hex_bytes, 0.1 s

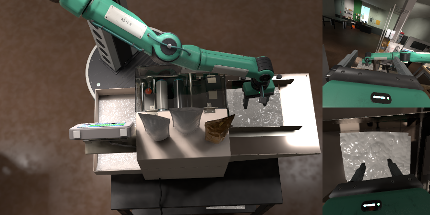R 283 1727 631, -2 96 -29, -99 -7 -16, 67. L 263 1277 1050, 0 7 -100, -99 -11 -1, 110. Camera 2668, -5 94 34, 100 5 0

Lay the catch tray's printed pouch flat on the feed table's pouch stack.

7E980E75681280482D746801805803800800800000
